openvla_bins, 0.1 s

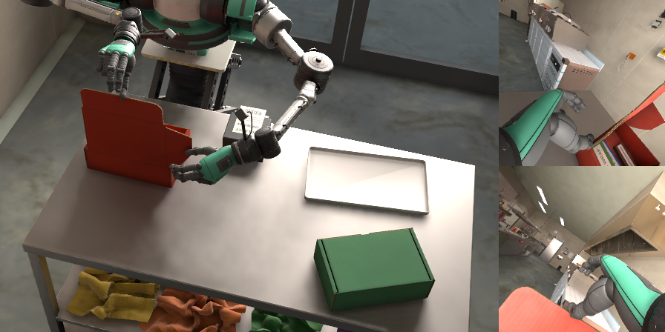R -310 -181 1692, -11 99 -9, -5 -10 -99, 65, tips 16 9 125, 24 89 125, 6 89 125, -9 40 66, -21 40 60. L -168 -13 1798, -82 -5 58, 47 -64 61, 52, tips 15 -14 124, 24 -80 126, 6 -81 126, -10 -40 66, -22 -39 60. Base. Camera 1474, 5 -68 -73

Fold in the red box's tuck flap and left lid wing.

128 128 128 128 128 128 244 129 129 128 128 128 128 128 128 128 128 128 128 128 128 128 126 123 133 128 128 128 140 128 128 128 128 128 128 128 128 128 128 128 128 128 128 128 128 128 128
